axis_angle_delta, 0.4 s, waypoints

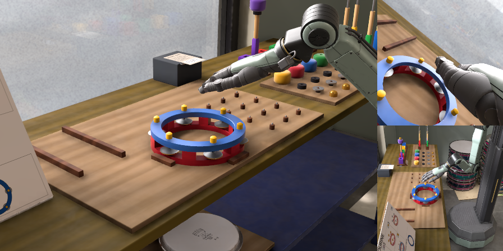R 459 226 884, 14 0 -99, 99 0 14, 28, tips 74 120 91, 31 163 125, 6 172 133, -22 167 123. Camera -97 1175 1320, 55 -74 -40, -80 -60 1

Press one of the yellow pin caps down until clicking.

position: 0.0 0.0 0.0; gripper: 0.0; thumb: -4.4 -6.4 0.7; index: -0.8 -10.4 2.4; middle: 0.2 -12.0 -3.8; ring: 0.8 -11.9 -3.9
